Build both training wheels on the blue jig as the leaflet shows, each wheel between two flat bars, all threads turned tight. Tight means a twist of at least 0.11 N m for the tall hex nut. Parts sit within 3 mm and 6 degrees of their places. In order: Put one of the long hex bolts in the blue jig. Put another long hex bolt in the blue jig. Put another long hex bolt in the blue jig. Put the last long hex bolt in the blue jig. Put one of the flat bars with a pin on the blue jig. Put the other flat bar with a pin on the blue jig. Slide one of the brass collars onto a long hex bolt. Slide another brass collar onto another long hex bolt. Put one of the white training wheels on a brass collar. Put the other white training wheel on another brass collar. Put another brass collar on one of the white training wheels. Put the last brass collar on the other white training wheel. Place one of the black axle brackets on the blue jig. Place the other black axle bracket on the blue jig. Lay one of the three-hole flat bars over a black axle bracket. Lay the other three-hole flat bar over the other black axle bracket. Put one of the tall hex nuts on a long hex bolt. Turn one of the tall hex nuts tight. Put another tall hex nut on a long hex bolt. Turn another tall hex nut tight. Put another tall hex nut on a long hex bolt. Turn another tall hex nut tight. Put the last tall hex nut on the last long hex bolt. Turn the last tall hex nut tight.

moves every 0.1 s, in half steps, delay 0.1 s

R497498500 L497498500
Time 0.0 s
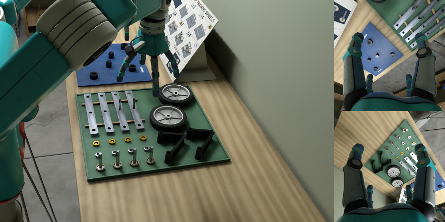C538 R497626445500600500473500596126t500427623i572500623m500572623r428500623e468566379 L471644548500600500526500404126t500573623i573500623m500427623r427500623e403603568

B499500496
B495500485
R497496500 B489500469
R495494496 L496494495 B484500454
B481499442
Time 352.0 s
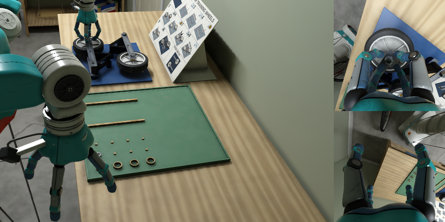C538 R466625357500600500512500599126t500427623i572500623m500572623r428500623e403569322 L431684602500600500486500599033t500524623i523500623m500477623r477500623e383590566

L500498500500384500500e508494497
L500498500500386500500t500496500i496500500m500504500r503500500
L498498501500386500500i495500500m500505500r504500500
L498498501502386499500t500495500i495500500
L499498498502402499500t500495500i495500500m500505500r504500500
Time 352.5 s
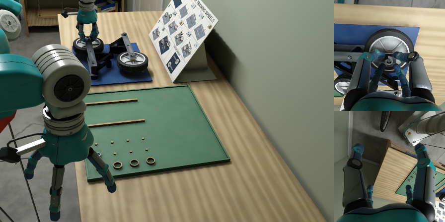C538 R466625357500600500512500599126t500427623i572500623m500572623r428500623e403569322 L431684602500600500407500536027t500520623i520500623m500480623r479500623e386588565

L499498498500426500500t500496500i495500500m500505500r504500500
L498498501500458500500t500495500i495500500m500505500r504500500
L498498501500490500500t500495500i494500500m500505500r504500500
L500498500500526500500i496500500m500505500r504500500
L500496500500558500500t500501500i500500499m500503500r504500500e486508505
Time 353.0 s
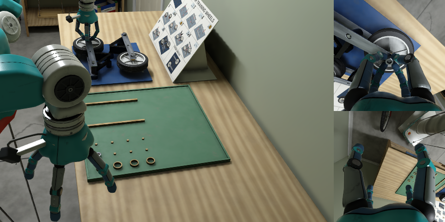C538 R466626357500600500512500599126t500427623i572500623m500572623r428500623e403569322 L431684602500600500400500495015t500514623i515500624m500486624r484500623e388586564

L498498501500586500500t500498499i496500498r501500499
L498498501498604501500t500494497i490500495m500508496r506500497
L497498500498614501500t500489495i484500493m500513493r511500494
L500498500500616500500t500488494i483500491m500516490r513500493
L498498501500616500500i484500492e485510506
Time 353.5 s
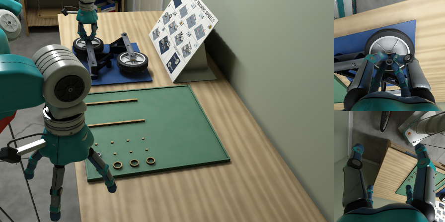C538 R466626357500600500512500599126t500427623i572500623m500572623r428500623e403569322 L431684602500600500432500574013t500513623i513500623m500487624r486500622e386588565

L498498501500614500500
L500498500500616500500
L500496500500616500500t500491495i487500493m500513493r509500495
L500496500498616501500t500492496i488500494m500512494r508500496e485512504
L498496501498614501500t500491495i487500493m500513493r509500495
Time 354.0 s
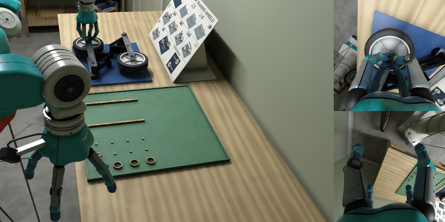C538 R466626357500600500512500599126t500427623i572500623m500572623r428500623e403568322 L431685602500600500531500595013t500513623i513500623m500487623r486500622e383591566

L498498501500614500500t500492496i488500494m500512494r508500496
L498498501500614500500i489500495m500511494r507500497
L500496500500616500500
L500496500499616498500i488500494m500513493r509500496e486512505
L497498500498616501500r508500496
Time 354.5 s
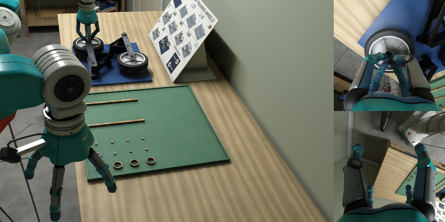C538 R466625357500600500512500599126t500427623i572500623m500572623r428500623e403569322 L431685602500600500598500519013t500513623i513500623m500487623r486500622e380593567

L497498500498616501500t500491495i487500493r510500495
L500498500500616500500t500492496i489500495m501512494r508500497e490512503
L500496500500616500500i488500494m501513493r509500496
L498496501500616500500t500491495i486500493m501515492r510500495
L498498501498616501500t500491496i488500494m501513493r509500496
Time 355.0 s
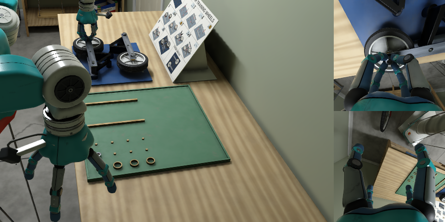C538 R466626357500600500512500599126t500427623i572500623m500572623r428500623e403569322 L431685602500600500564500423013t500513623i513500623m500487623r486500622e377596568

L498498501498616501500t500490495i486500493m501514492r510500495e491514504
L500498500500616500500t500489494i485500492m501516491r512500494
L498496501500616500500
L497496500500612500500
L500498500500596500500m501516491e492514503
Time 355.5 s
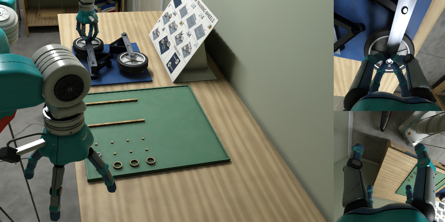C538 R466625357500600500512500599126t500427623i572500623m500572623r428500623e403568322 L431685602500600500464500407013t500513623i513500623m500487623r486500622e375599569

L500498500500576500500t500492496i489500495m500512494r509500496
L498496501500542500500t500497499i496500498m500504498r503500499
L498496501500514500500t500501500i501500500m500499500r499500500
Lt500502500i502500500m500498500r498500500
L500498500500500500500t500503500i503500500m500497500r497500500
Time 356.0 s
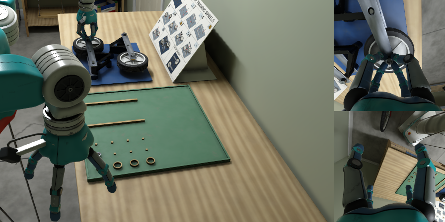C538 R466625357500600500512500599126t500427623i572500623m500572623r428500623e403569322 L431685602500600500427500432016t500515623i515500624m500485623r485500623e374601569

Lt500504500i504500500m500496500r496500500
Lt500508499i509500499m500492499r492500500
Lt500507500i507500500m500493500r494500501
Li505500500
Li502500500r498500500
hold
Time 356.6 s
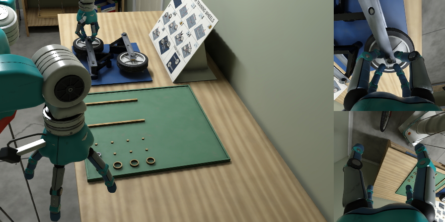C538 R466625357500600500512500599126t500427623i572500623m500572623r428500623e403569322 L431685602500600500427500432032t500523623i523500623m500478623r478500623e374601569

Lr499500500
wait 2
L497496500500472500500
L497496500500440500500
L499496498500414500500
L500498500500396500500e506492498
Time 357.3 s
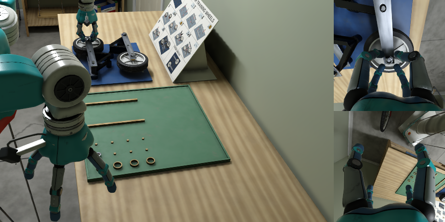C538 R466625357500600500512500599126t500427623i572500623m500572623r428500623e403569322 L431685602500600500450500414033t500524623i523500623m500477623r477500623e374600569

L500498500500386500500
L498498501502384499500
L498498501502386499500e506492498
L500498500500386500500
L500496500500384500500
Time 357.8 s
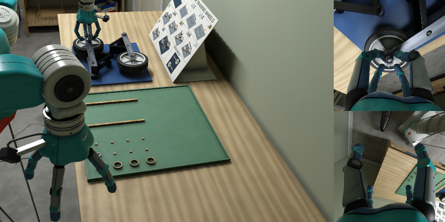C538 R466626357500600500512500599126t500427623i572500623m500572623r428500623e403569322 L431685602500600500549500413033t500524623i523500623m500477623r477500623e376597568

L500496500502384499500
L499498498502384499500e505492496
L497498500500384500500
L498498501500386500500
L500498500502384499500
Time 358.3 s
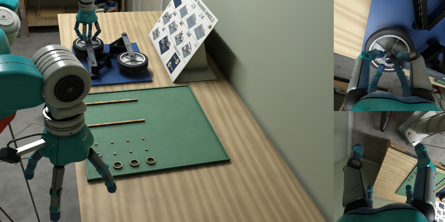C538 R466625357500600500512500599126t500427623i572500623m500572623r428500623e403569322 L431684602500600500600500501033t500524623i523500623m500477623r477500623e379594568

L500498500502384499500e506492498
L497498500500386500500
L500498500500386500500
L500498500500384500500
L500498500502384499500
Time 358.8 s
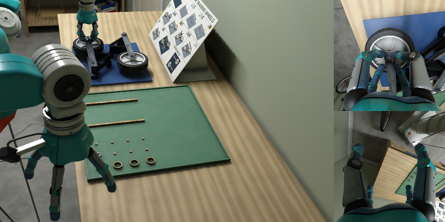C538 R466625357500600500512500599126t500427623i572500623m500572623r428500623e403568322 L431685602500600500548500588033t500524623i523500623m500477623r477500623e381592567

L498498501502384499500e505494496
L497498500500386500500
L498496501500384500500
L500498500500384500500
L500498500500386500500t500495500i496500500m500504500r504500500
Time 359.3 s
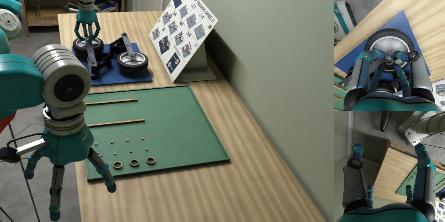C538 R466625357500600500512500599126t500427623i572500623m500572623r428500623e403569322 L431684602500600500446500584033t500524623i523500623m500477623r477500623e384589565

L498498501500386500500t500494500i495500500m500505500r505500500e509494496
L498498501502388499500i495500500m500505500r505500500
L500498500502402499500t500494500i495500500m500506500r505500500
L499498498500426500500t500494500i495500500m500505500r505500500
L499498498500458500500t500494500i495500500m500506500r505500500
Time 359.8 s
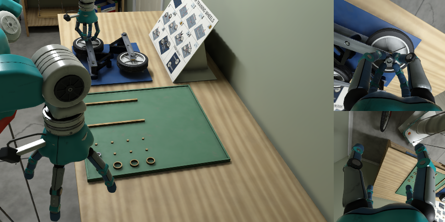C538 R466625357500600500512500599126t500427623i572500623m500572623r428500623e403569322 L431684602500600500400500503020t500516623i518500623m500483623r482500623e387587564

L498498501500490500500t500494500i495500500m500506500r506500500
L498496501500526500500t500500499i494500500m500506500r506500500
L500498500500558500500t500496497i495500497m500505497r505500497
L500500500500586500500t500492495i489500494m500511493r510500494e486510508
L497500500498606501500t500487494i484500490m500515490r515500490
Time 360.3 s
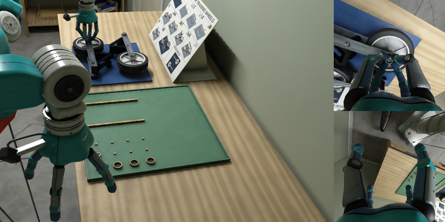C538 R466625357500600500512500599126t500427623i572500623m500572623r428500623e403569322 L431684602500600500402500520014t500514623i515500624m500486624r486500624e388587564

L497498500498612501500t500489494
L500496500500614500500i485500492
L500496500500616500500t500490495r514500493
L499496498500616500500e485512506
L499496498500616500500
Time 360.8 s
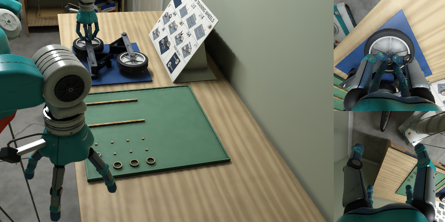C538 R466626357500600500512500599126t500427623i572500623m500572623r428500623e403568322 L431685602500600500468500595012t500512623i514500623m500486623r486500623e384589565

L499496498500616500500
L497496500498616501500
L500496500498614501500e488512504
L498496501500614500500
L497496500500616500500
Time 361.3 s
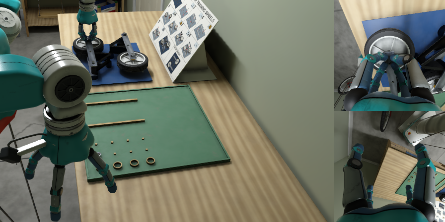C538 R466626357500600500512500599126t500427623i572500623m500572623r428500623e403569322 L431685602500600500567500574012t500512623i514500623m500486623r486500623e381592567

L497496500500616500500
L499496498500616500500e488512504
L497496500500616500500
L498496501498616501500
L498496501498616501500
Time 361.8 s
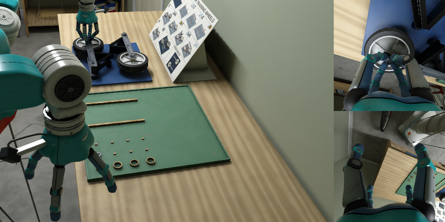C538 R466625357500600500512500599126t500427623i572500623m500572623r428500623e403569322 L431685602500600500597500477012t500512623i514500623m500487623r486500623e378595568

L498496501500614500500e489514506
L497496500500614500500
L497496500500616500500
L498496501500616500500
L498496501500616500500e494514505
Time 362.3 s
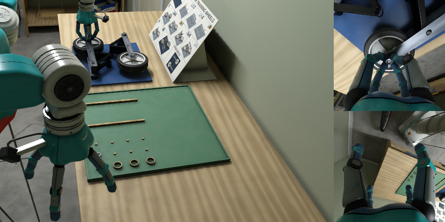C538 R466625357500600500512500599126t500427623i572500623m500572623r428500623e403569322 L431685602500600500527500404012t500512623i514500623m500486623r486500623e376597568

L498496501500616500500
L500496500500612500500
L500496500500598500500
L500496500500574500500t500493496i489500494m500512494r511500494e495512504
L500496500500542500500t500498499i496500498m500504498r504500498
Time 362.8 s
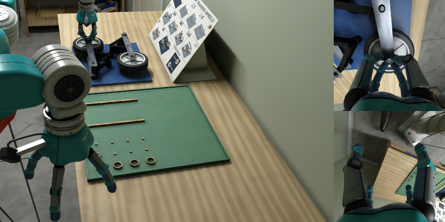C538 R466626357500600500512500599126t500427623i572500623m500572623r428500623e403569322 L431685602500600500436500423012t500512623i514500623m500486623r486500623e374599569

L500496500500516500500t500501500i501500500m500499500r499500500
Lt500502500i502500500m500498500r498500500
Lt500503500i503500500m500497500r497500500
Lt500504500i504500500m500496500r496500500
Lt500509500i508500500m500492500r492500500
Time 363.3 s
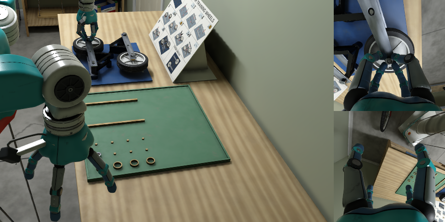C538 R466625357500600500512500599126t500427623i572500623m500572623r428500623e403569322 L431685602500600500427500432018t500515623i517500623m500484623r484500623e374601569

Li506500500r494500500
hold
Lr498500500
hold
hold
L498498501500472500500
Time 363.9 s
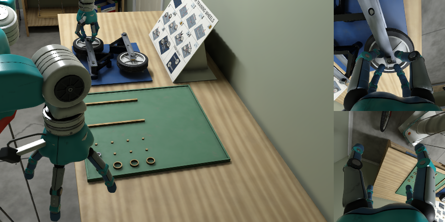C538 R466625357500600500512500599126t500427623i572500623m500572623r428500623e403569322 L431685602500600500427500432034t500524623i523500623m500477623r477500623e374601569

L498496501500440500500
L500496500500412500500
L499498498500392500500e506492498
L499498498500384500500
L498498501502384499500
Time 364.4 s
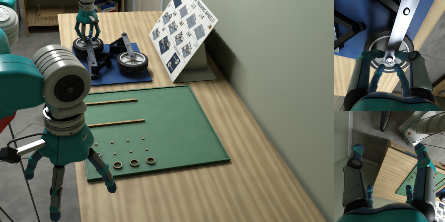C538 R466626357500600500512500599126t500427623i572500623m500572623r428500623e403569322 L431685602500600500488500401034t500524623i523500623m500477623r477500623e375599569

L498498501502384499500e506492498
L500498500500382500500
L500498500500382500500
L498498501500382500500
L499498498502384499500e506492498
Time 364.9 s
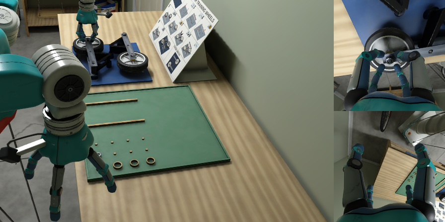C538 R466625357500600500512500599126t500427623i572500623m500572623r428500623e403569322 L431685602500600500582500443034t500524623i523500623m500477623r477500623e378596568

L499496498502384499500
L500496500502384499500
L498498501500382500500
L500498500500382500500e509494498
L500498500500384500500
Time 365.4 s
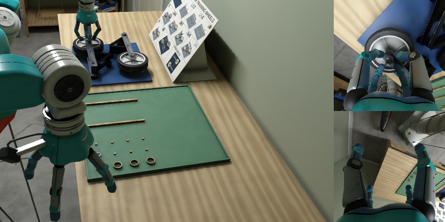C538 R466626357500600500512500599126t500427623i572500623m500572623r428500623e403569322 L431685602500600500589500546034t500524623i523500623m500477623r477500623e380593567

L498498501502384499500
L498498501502384499500
L499498498500382500500e508494497
L499498498500384500500
L500498500500382500500
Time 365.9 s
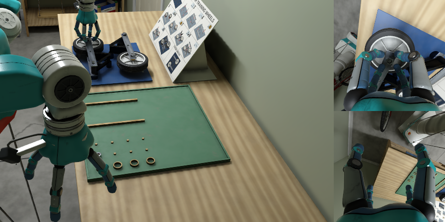C538 R466626357500600500512500599126t500427623i572500623m500572623r428500623e403569322 L431685602500600500502500600034t500524623i523500623m500477623r477500623e382591566

L498498501500384500500t500495500i495500500m500504500r504500500
L500498500502382499500t500494500m500505500r505500500
L500498500502386499500t500494500i495500500m500505500r505500500e508494497
L497496500500404500500t500494500i494500500m500506500r505500500
L498496501500426500500t500494500i494500500m500505500r505500500
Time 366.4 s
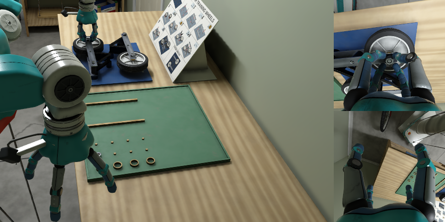C538 R466626357500600500512500599126t500427623i572500623m500572623r428500623e403569322 L431685602500600500414500551024t500518623i519500623m500481623r481500623e385588565

L498498501500456500500t500494500i494500500m500506500r505500500
L500498500500490500500t500494500i494500500m500506500r506500500
L500498500500526500500t500499499i499500499m500506499r506500499
L500500500499558498500t500496497i494500496m500505497r505500497
L500500500499588498500t500492495i488500493m500510494r511500494
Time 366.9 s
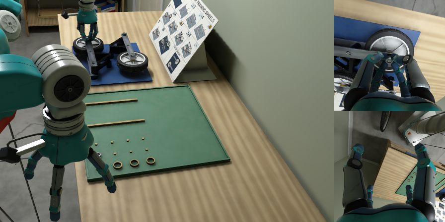C538 R466625357500600500512500599126t500427623i572500623m500572623r428500623e403569322 L431684602500600500408500540014t500513624i515500624m500486624r485500624e386588565

L500498500500606500500t500489494i484500492m500513492r513500492
L499498498500616500500t500492496i488500494m500510494r511500494e485512506
L499498498500616500500t500491496i487500494m500512494r512500494
L500498500500618500500i486500494r513500494
L498496501500616500500t500490495i485500492m500514492r514500492
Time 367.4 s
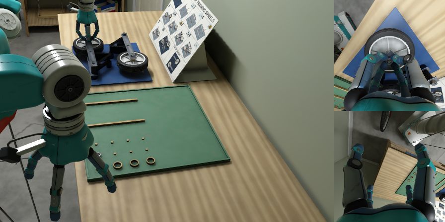C538 R466625357500600500512500599126t500427623i572500623m500572623r428500623e403569322 L431685602501600500484500599012t500512623i514500623m500486623r486500623e383590566

L499498498500618500500i484500492m500515492r515500492
L499498498500616500500e486512505
L499496498500616500500
L498498501500616500500
L497498500501618502500
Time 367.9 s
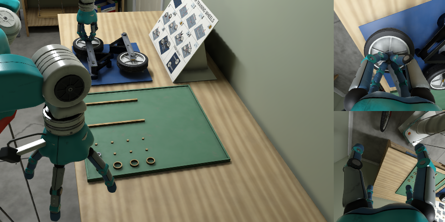C538 R466625357500600500512500599126t500427623i572500623m500572623r428500623e403569322 L431685602501600500579500561012t500512623i514500623m500486623r486500623e380593567

L499496498500618500500e489512506
L497498500498618501500
L498498501498616501500
L498496501500618500500e490512503
L497498500500616500500
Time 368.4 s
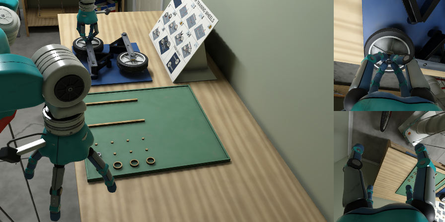C538 R466626357500600500512500599126t500427623i572500623m500572623r428500623e403568322 L431685602500600500591500459012t500512623i514500623m500486623r486500623e379595568

L497498500500618500500
L498496501500616500500
L498496501500616500500e491514504
L498498501498618501500
L498498501498618501500
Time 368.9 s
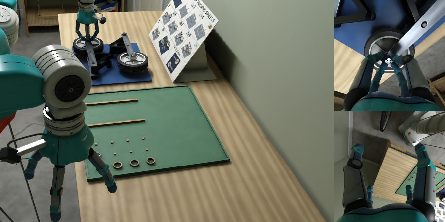C538 R466626357500600500512500599126t500427623i572500623m500572623r428500623e403569322 L431685602500600500507500400012t500511623i513500623m500486623r486500623e376598569

L498498501500614500500i486500493m501514493r513500494e492512503
L498498501500598500500i487500493m501516492r514500493
L497498502500578500500t500492496i492500496m500512494r512500494
L498498501500544500500t500497499i497500499m500504499r505500498
L500498500500516500500t500501500i499500500m500499500r499500500
